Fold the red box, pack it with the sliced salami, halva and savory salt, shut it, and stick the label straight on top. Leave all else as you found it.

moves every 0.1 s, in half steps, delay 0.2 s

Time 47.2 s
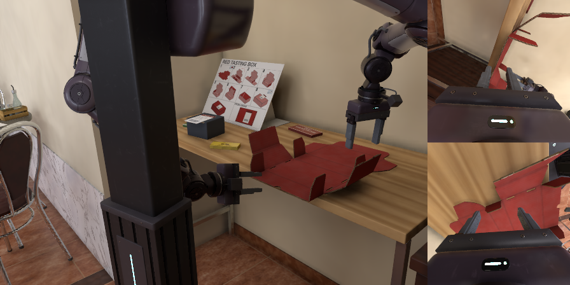C520 R602593493494600505410496458084e601505421 L531616486589519543504405532033e423544473

R503504521490470498500e502484558 L529506466533518498500
R504502517494476499500e501488546 L521504474525514498500
L509502488
L499500496502502500500
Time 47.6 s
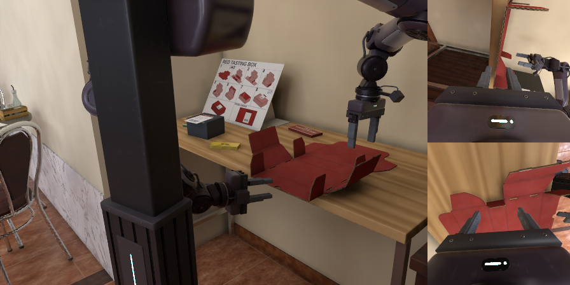C520 R603595498494600496421493439084e601502432 L537618479594508534506400507033e434546473

hold
hold
hold
hold
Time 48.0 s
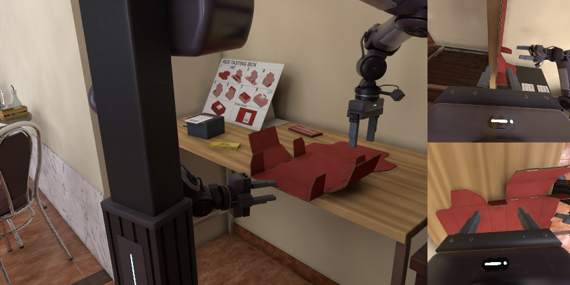C520 R603594499495600496422493437084e601502432 L538618478594507532506400504033e434546473

R498500500 L498500501
R498500500
L496500501
hold
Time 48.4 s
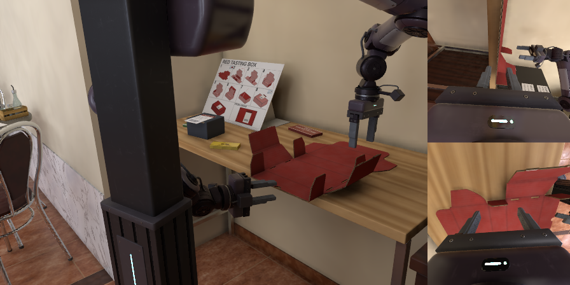C520 R603595499495600496422493437084e601502433 L538618478594507532506400505033e434546473

hold
R497522497 L521500507500506498500
R497546495 L544502515500512498500
R497554495 L553502520500514500500
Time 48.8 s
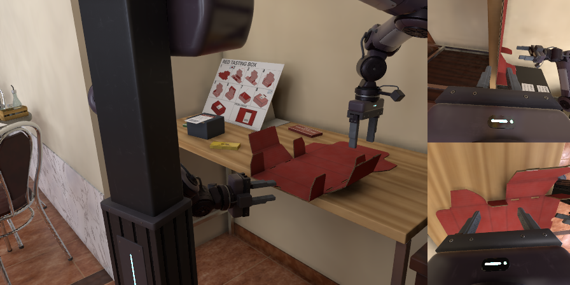C520 R604595499495600496422493437084e601503433 L538618478595507532506400505033e435546474

R499552498 L547502518498514500500
R497550497 L526500511
R498548493 L506498501500504500500
R497528495 L497498497
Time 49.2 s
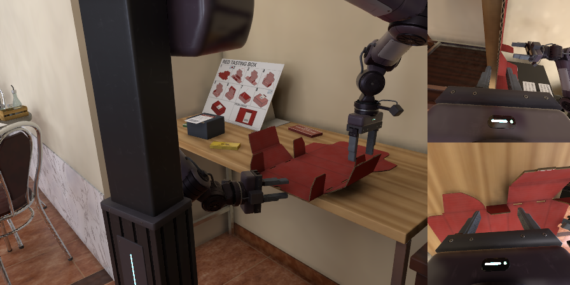C520 R603608498494600496422493437084e598508435 L549619483597506522505400504033e441547480

hold
hold
L498500500500500500467
hold
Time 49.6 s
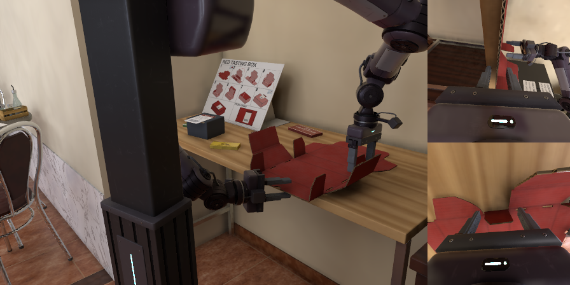C520 R603613497495600496422493437084e597509436 L549619482598506521505400504033e441547480

hold
hold
hold
hold
hold
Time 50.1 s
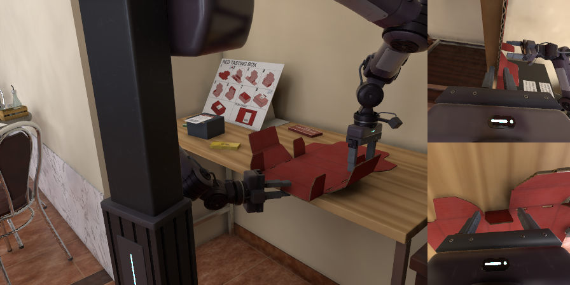C520 R603613497495600496422493437084e597509435 L549619482598506521506400504005e441547480

hold
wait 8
Le515502508
Le521502514
L500498502498500501500
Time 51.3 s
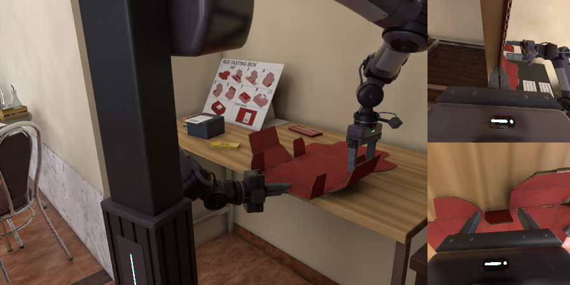C520 R603613497495600496422493437084e597509435 L549619482598506521505400504003e442547481

L501494502491500512500e478502538
L500490502482500522500
L498488501479500528500
L498488501477500527500
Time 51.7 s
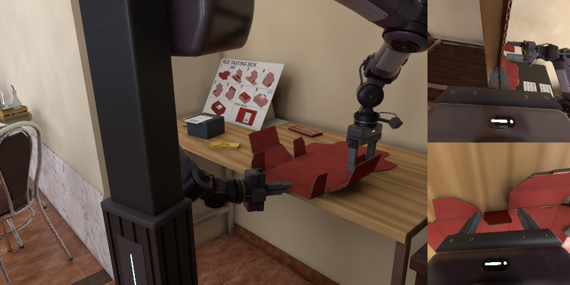C520 R604613497495600496422493437084e597509436 L550618483597513522511401509003e438548488

L500488500476500529500
L501490502476502529500
L503490503476502529500
L503490503476500529500
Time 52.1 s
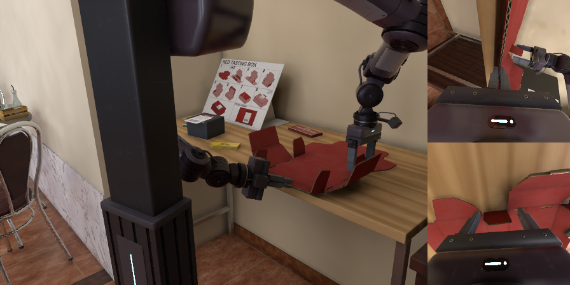C520 R603613498495600496422493437084e597509436 L550615483592536518531408525003e430546498

L503490503476500529500
L505492505476502529500
L505492505476502529500
L505492505478500530500
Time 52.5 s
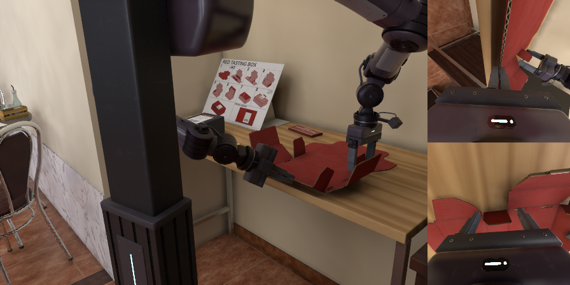C520 R603613497495600496422493437084e597509435 L551613484582557509549422540003e428545503

L505492505479500528500
R497498497 L507494506476500529500
R484498490 L507494506476500529500
R476498481 L507492506478500530500
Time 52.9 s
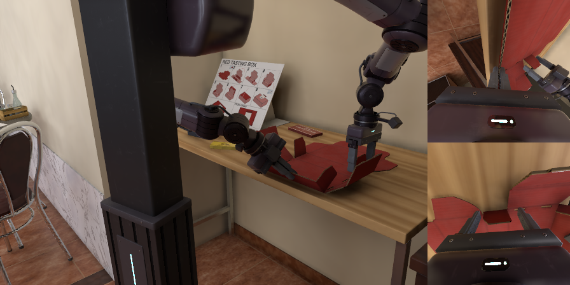C520 R603613497495600496422493437084e597509435 L552611485568573498563442551003e431545505

R476496481 L507494506478500530500
R478494482 L510496511479498528500
R480490481498500501500 L514496512479496526500
R482486483 L514498512479494526500e579500489
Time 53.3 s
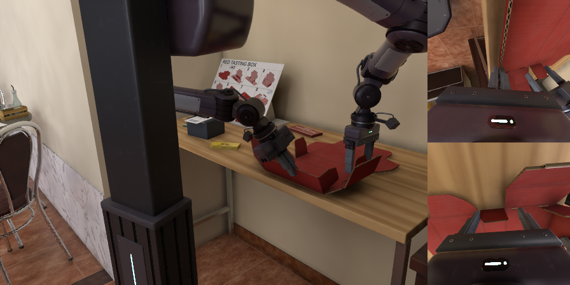C520 R600612495496600497422495438086e598509431 L554610486550585483575467557003e440547501

R480484482 L515500514479494526500
R478482482 L515500512480494524500
R474482481 L511500507488494515500
R468484480
